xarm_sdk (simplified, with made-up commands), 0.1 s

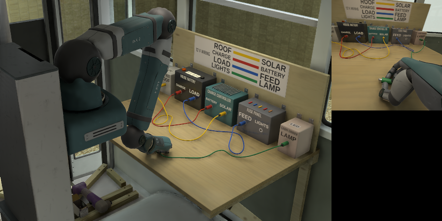R 414 129 -2, 25 55 -80, 91 -40 1, 2, tips 18 34 107, 18 59 109, 6 42 71. Base. Camera -416 -890 806, 58 68 -44, 76 -65 1
arm.set_servo_cartesian([414.3, 128.9, -1.6, 179.6, -37.0, 66.4])
arm.set_gripper_position(20)
arm.move_thumb(17.6, 33.6, 106.8)
arm.move_index(18.3, 59.3, 108.8)
arm.move_middle(6.5, 42.4, 71.5)
base.move(0.0, 0.0, 0.0)

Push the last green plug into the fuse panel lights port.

arm.set_servo_cartesian([415.1, 130.0, -4.1, 179.7, -37.0, 66.3])
arm.set_gripper_position(0)
arm.move_thumb(18.6, 43.6, 100.8)
arm.move_index(20.3, 49.3, 101.8)
arm.move_middle(6.5, 43.4, 70.5)
base.move(0.1, 0.0, 0.0)
